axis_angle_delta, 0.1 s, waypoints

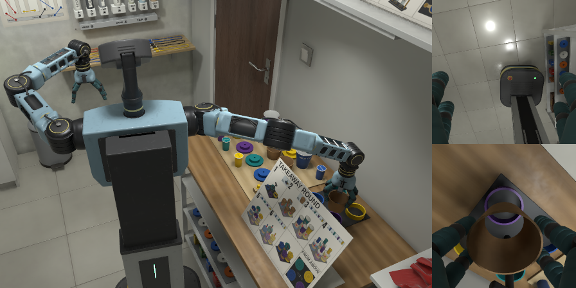R -118 -724 138, 0 0 -100, 63 78 0, 59, tips 19 -36 131, 19 39 131, -19 38 131, -19 -38 131. L 524 181 330, 0 0 -100, 0 -100 0, 112, tips 19 66 131, 19 -66 131, -19 -66 131, -19 66 131. Base. Camera -1033 -1 1207, 77 -19 -61, -23 -97 2

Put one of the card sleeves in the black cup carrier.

right position: 0.0 0.0 -0.5; gripper: 4.5; thumb: 0.0 0.3 0.0; index: 0.0 -0.3 0.0; middle: 0.0 -0.3 0.0; ring: 0.0 0.2 0.0
left position: 0.0 0.0 0.0; rotation: -0.74 -0.67 0.07 0.1
base: 0.0 0.0 0.0
